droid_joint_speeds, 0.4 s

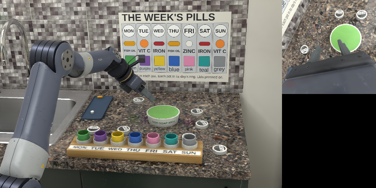R joints 10 44 58 -33 49 -125, 701 -206 948, 42 -50 -76, -76 -65 0, 59. Torso joints 383. Base. Camera -657 -502 1535, 90 21 -39, 21 -98 -4

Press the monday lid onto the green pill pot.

[-0.19, 0.50, -0.79, 0.28, 0.25, -0.42, 0.47, 0.000, 0.000, 0.000, 0.000]
